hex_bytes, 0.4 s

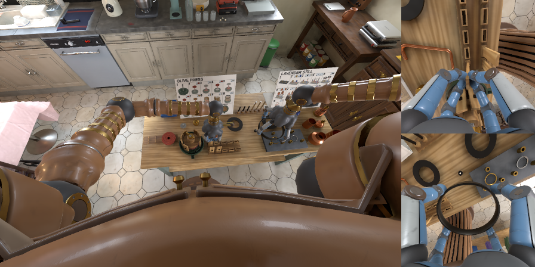R 416 721 371, 0 100 0, 37 0 -93, 140, tips 0 -79 180, 79 0 179, 0 80 179, -80 0 179. L 72 839 356, 1 99 -13, 72 -9 -69, 6, tips 0 12 177, 13 -3 177, 1 -13 177, -11 3 176. Base. Camera 1744, 0 91 42, 100 0 0

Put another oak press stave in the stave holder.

80E8078068008008005BE8008008008008008008008008008008008007C884881A8AC8937E8FFF8007FF80C800800800800800800800800800800800800
